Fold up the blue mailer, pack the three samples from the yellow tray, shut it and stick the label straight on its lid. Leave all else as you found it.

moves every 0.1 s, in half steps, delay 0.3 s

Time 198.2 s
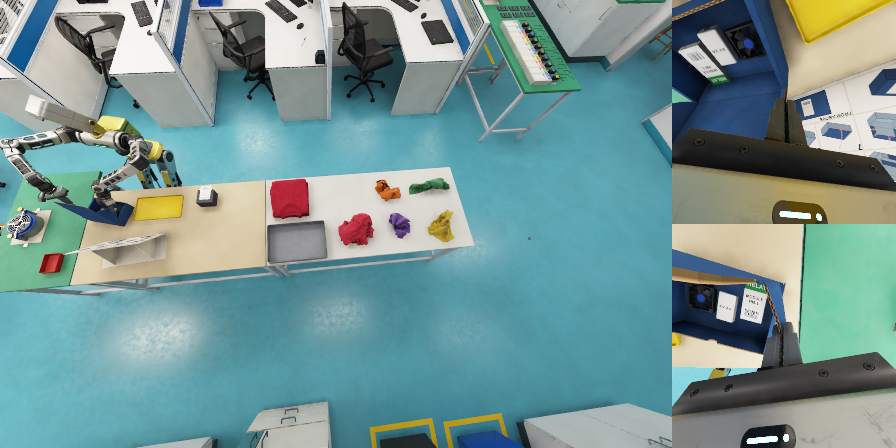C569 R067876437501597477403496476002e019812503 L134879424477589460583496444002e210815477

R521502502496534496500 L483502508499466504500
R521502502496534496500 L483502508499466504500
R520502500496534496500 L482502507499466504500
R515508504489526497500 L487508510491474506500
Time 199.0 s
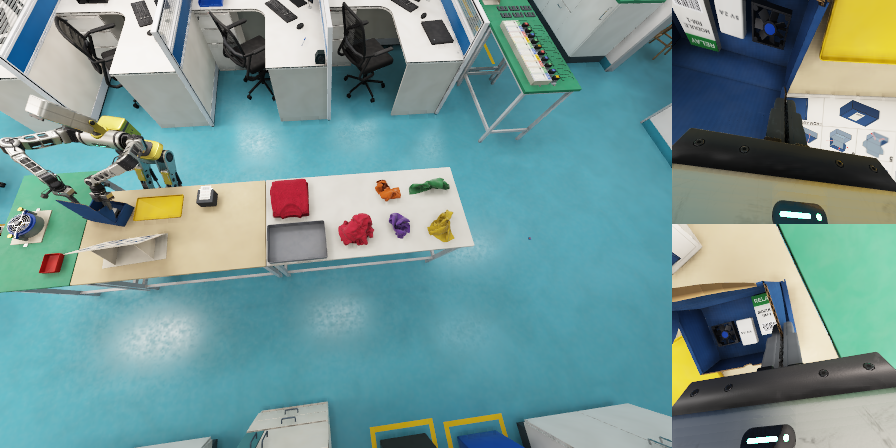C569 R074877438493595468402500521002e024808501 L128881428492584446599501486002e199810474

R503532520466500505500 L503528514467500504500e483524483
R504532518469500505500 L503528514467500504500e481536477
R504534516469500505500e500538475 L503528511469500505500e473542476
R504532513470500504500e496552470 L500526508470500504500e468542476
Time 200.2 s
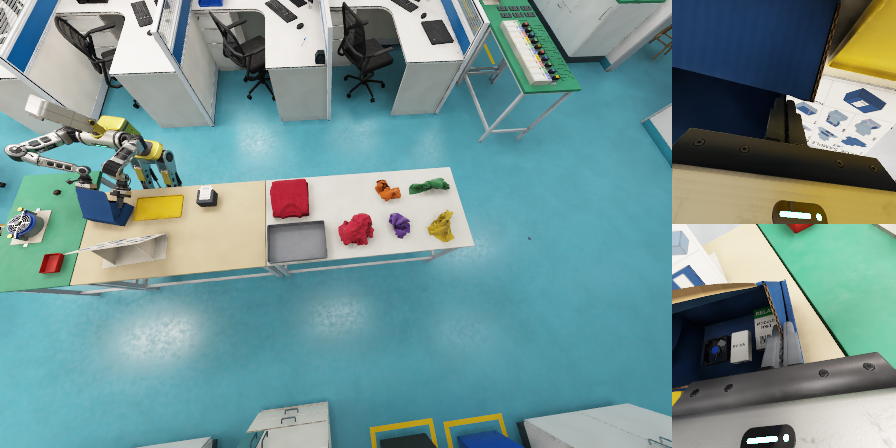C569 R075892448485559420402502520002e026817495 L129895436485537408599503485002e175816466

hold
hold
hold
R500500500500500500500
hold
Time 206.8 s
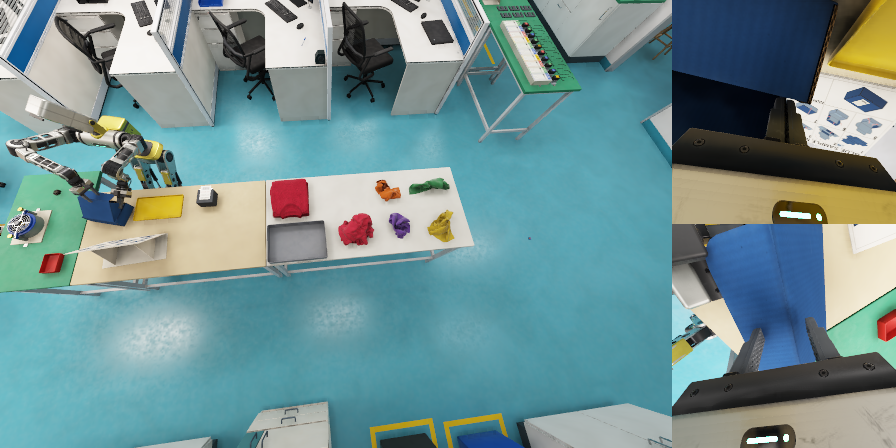C569 R103874445496595471483470406056e044803493 L129895436485536408599502485002e174817466

R495528474523500497500
R496520482518500496500
R497510489
hold
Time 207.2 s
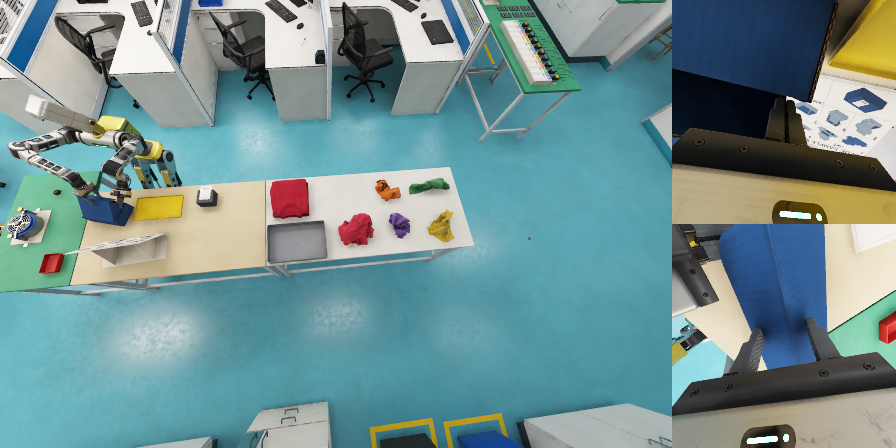C569 R102880442495597475483475405056e045809490 L129895435485537408599502485002e175816466

hold
hold
hold
R499502496503500500490 L499500501500500500514
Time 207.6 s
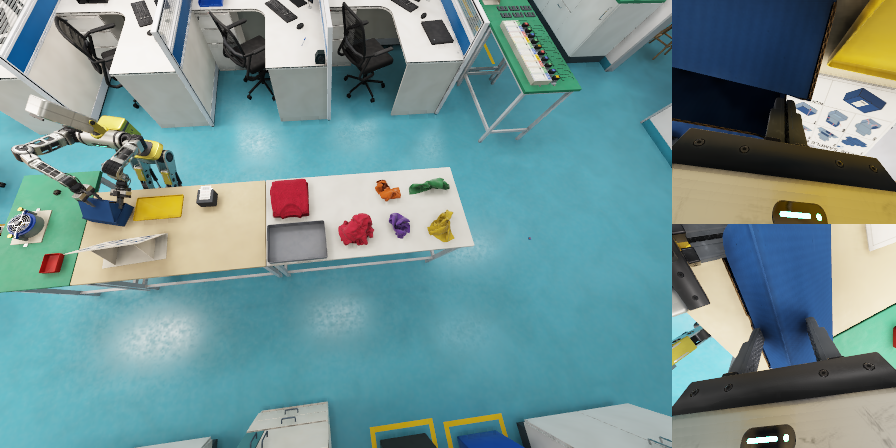C569 R102881440497598481483481403057e045810489 L129895435485537408599502485002e175816467

R499500493506500500490 L500500506
R499498493506500500490 L505500523507500499500e518502499
R500498494506500500492 L508500540516500499500e537504500
L509500547525498498500e549498505
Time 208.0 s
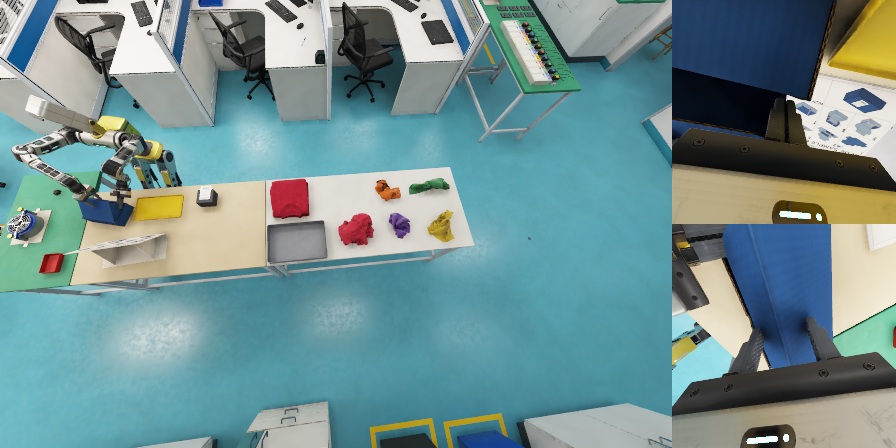C569 R102882440497598482483482403056e045811489 L129895435485538408599502485002e175816467

R501500499501500499500 L514500545533500493500e559492512
R500502500 L527498524533500493500e583488519
L541498502533500493500e600492531
L545498489533500496500e600494540
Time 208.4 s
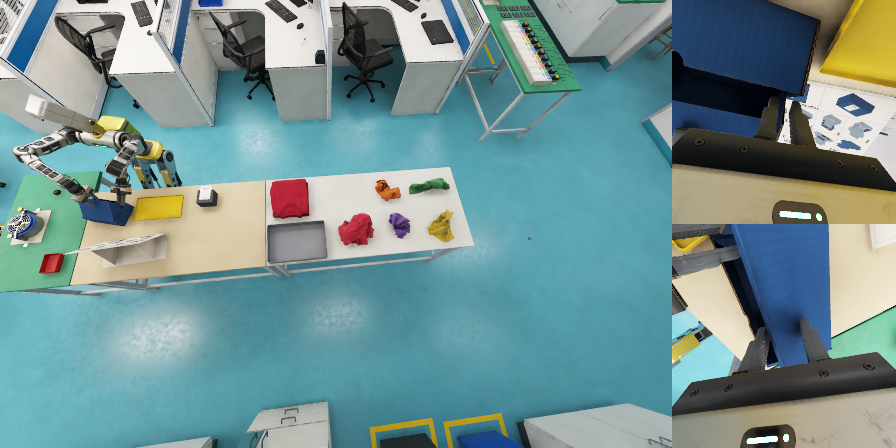C569 R102881439497599485483485403041e046812488 L131895443487548413599502486016e181816467

L545498486533500496500e589500542
L544496485531500495500e576502541
L538494485528500495500e562506535
L524496490517502497500
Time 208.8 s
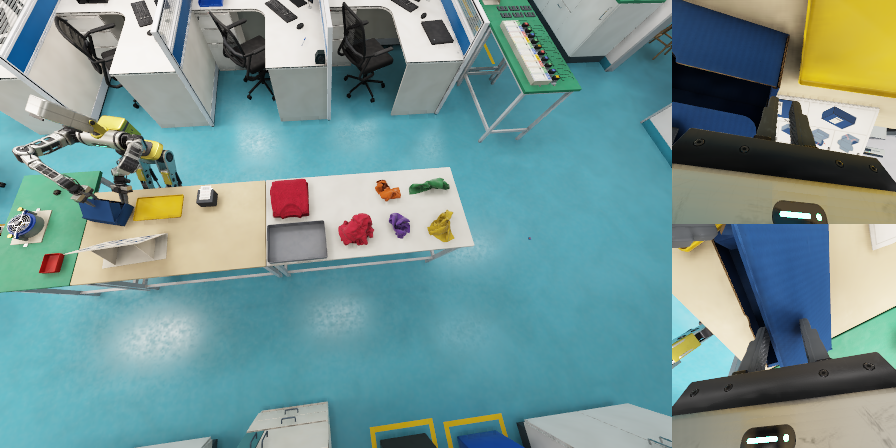C569 R102881439498599485483485403041e046812488 L140894445490571430599501487016e206814475

hold
L500500500501500499500
hold
hold
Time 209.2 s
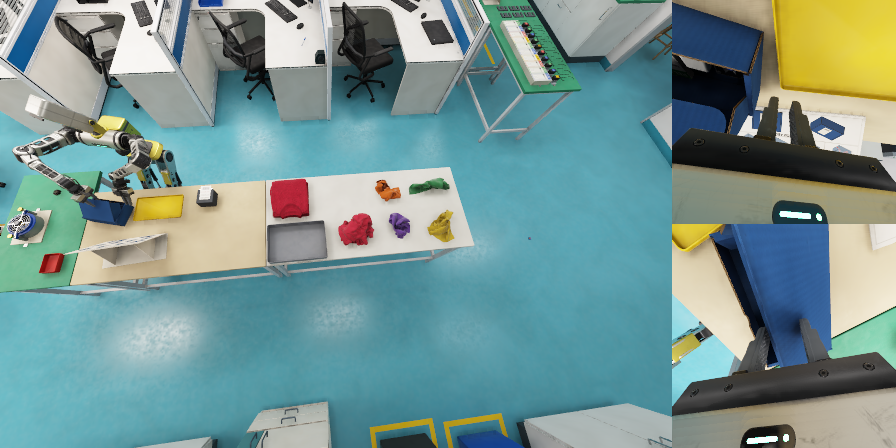C569 R102881439498599485483485403041e046812488 L146893442491582443599501486016e215815480

R501516507486500503500 L523492486516498496500e521508513
R503530514472500505500 L547484474530500493500e546522527
R503538517465500507500 L572476477527508490500e566540542
R501540516465500507500e518472510 L592476486519518488500e573544555
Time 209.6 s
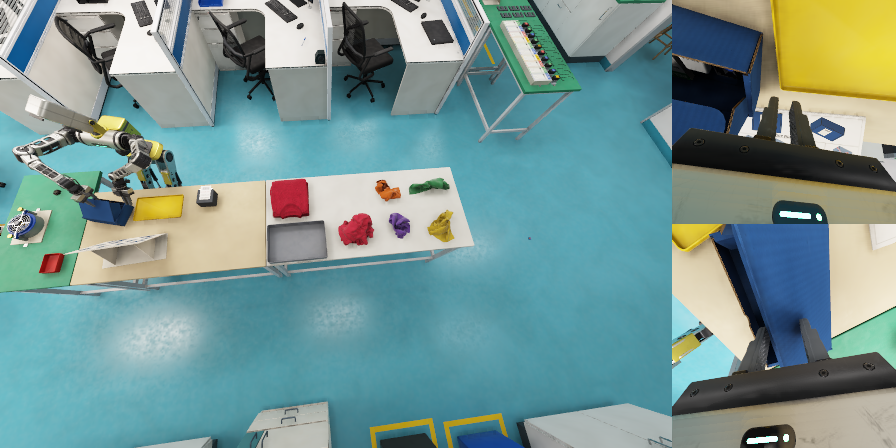C569 R102881439497599484483484403041e045811489 L147893442492583445599500486016e216815482

R501544516465500507500 L603476494507526485500e573542569
R501542513469500505500 L606478503497530483500e572552580
R500524511493500501500 L606484511495530483500
R498508510520498497500 L607490513492530483500
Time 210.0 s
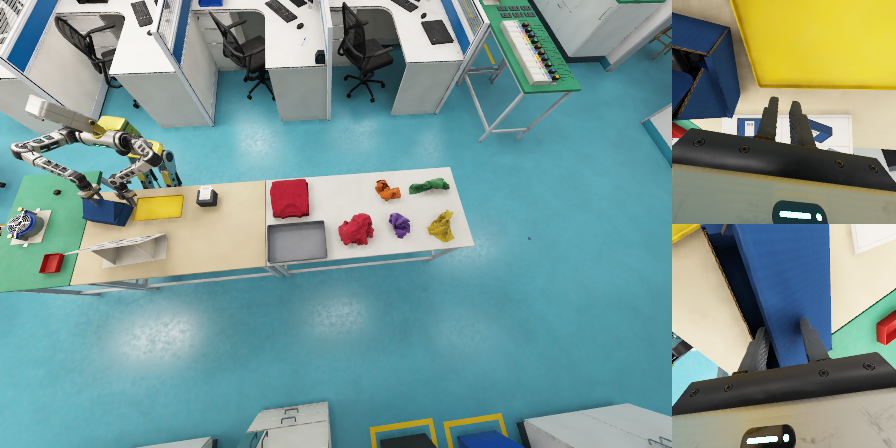C569 R102888442493592461484460410041e047806491 L161889438495592460598497480016e228822489

R498500510531498495500 L606494517492530483500
R501500510533498496500 L604500524495528483500
R501504507530498496500 L604500530495526483500
R501510507526500495500 L603502537495526483500e509580598
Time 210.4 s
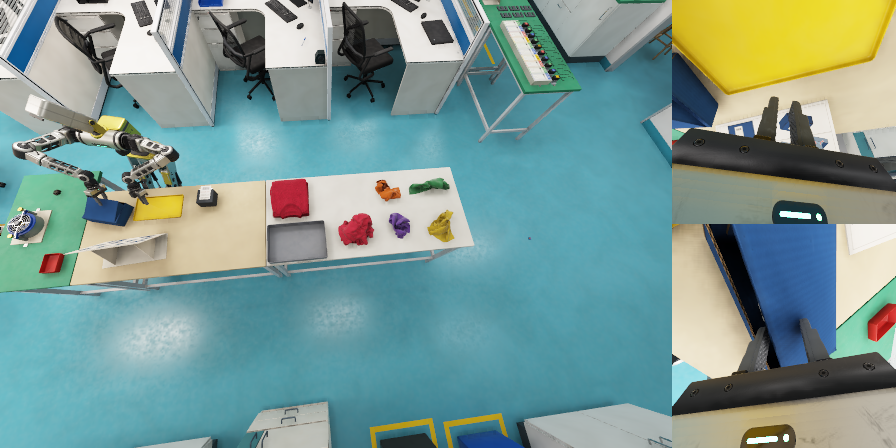C569 R103893445492589454485454413041e050806490 L185885440497591458590484460016e242834509

R501512504524500496500 L598502547495528483500
R501514504523500497500 L591502554496528482500
R501518504527500496500 L591502559496528482500
R500520503531500495500 L590500561495528480500e472554583
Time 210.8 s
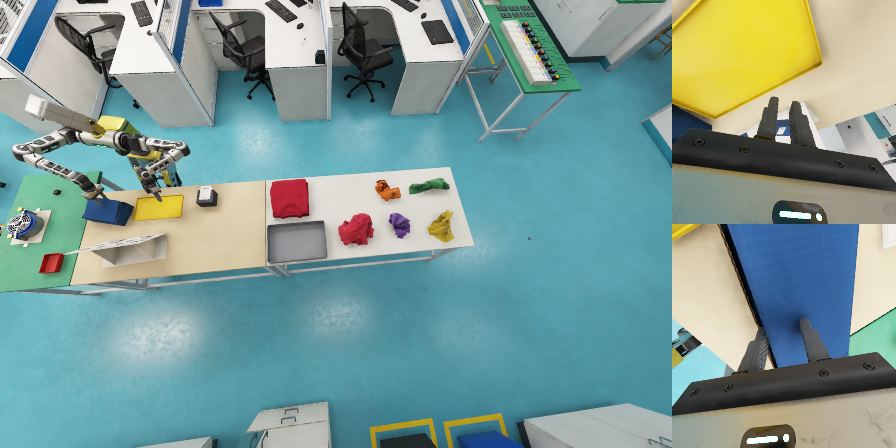C569 R103894447496597475484475405042e046811488 L211885448498589453575471441016e247856536

R499520501531500495500 L587500561495530480500e468548576
R500518500527500496507 L585502559496532479500e468536567
R501516501523500497500 L588502556495532477500e470526558
R500512500514498497500 L590500552495530477500e474516548
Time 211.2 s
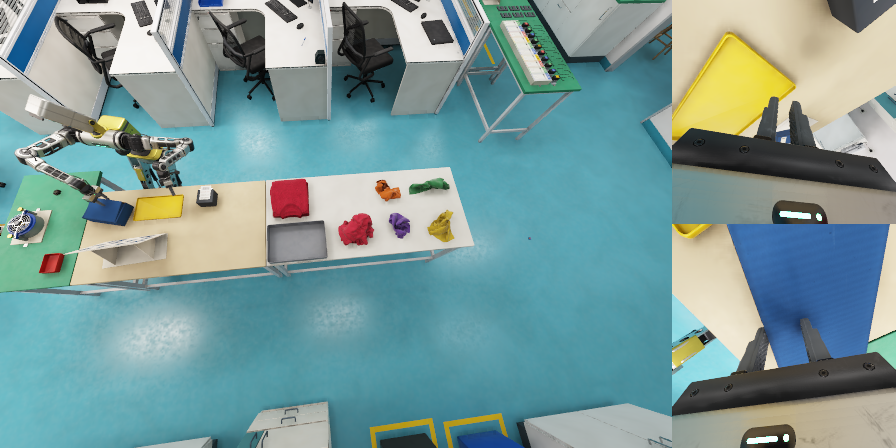C569 R103896447499600491484491402043e045816486 L228885459500587450559460430016e243865551

R500508500507498499500 L583500545496526479500e481510532
R500506500503500500500 L549500525499516487500
L514502506
hold
